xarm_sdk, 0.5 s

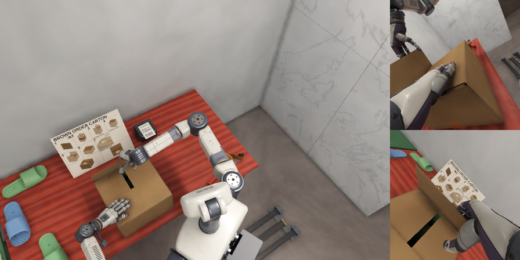R 601 -112 318, 1 0 -100, 99 -13 1, 73, tips 15 4 124, 21 94 125, 4 90 125, -13 90 122, -27 89 109. L 514 117 147, -3 -33 -94, 12 94 -33, 30, tips 56 -104 75, 27 -144 96, 4 -154 100, -17 -145 98, -40 -123 85. Base. Camera -69 313 1724, 29 -47 -83, -84 -55 2
right.set_servo_cartesian([600.9, -112.4, 317.7, 179.4, 0.0, 82.3])
right.set_gripper_position(646)
right.move_thumb(15.1, 4.1, 124.2)
right.move_index(20.6, 93.6, 124.7)
right.move_middle(4.0, 90.5, 125.2)
right.move_ring(-12.9, 90.4, 121.9)
right.move_little(-26.8, 89.2, 109.1)
left.set_servo_cartesian([514.1, 117.2, 146.9, -160.7, 0.6, 173.1])
left.set_gripper_position(270)
left.move_thumb(55.7, -103.5, 74.5)
left.move_index(26.5, -143.8, 96.1)
left.move_middle(4.3, -154.2, 100.5)
left.move_ring(-17.3, -144.7, 97.8)
left.move_little(-40.1, -123.5, 84.8)
base.move(0.0, 0.0, 0.0)

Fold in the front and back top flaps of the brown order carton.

right.set_servo_cartesian([538.1, -85.3, 252.5, 179.8, 0.1, 82.5])
right.set_gripper_position(606)
right.move_thumb(15.3, 3.8, 124.1)
right.move_index(21.5, 85.6, 126.0)
right.move_middle(4.0, 89.0, 125.2)
right.move_ring(-12.9, 91.2, 121.1)
right.move_little(-27.6, 91.9, 108.1)
left.set_servo_cartesian([513.2, 119.7, 140.9, -162.4, 0.0, 173.3])
left.set_gripper_position(135)
left.move_index(26.3, -140.5, 100.3)
left.move_middle(3.3, -148.0, 107.8)
left.move_ring(-18.3, -138.4, 103.1)
left.move_little(-40.0, -124.3, 84.1)
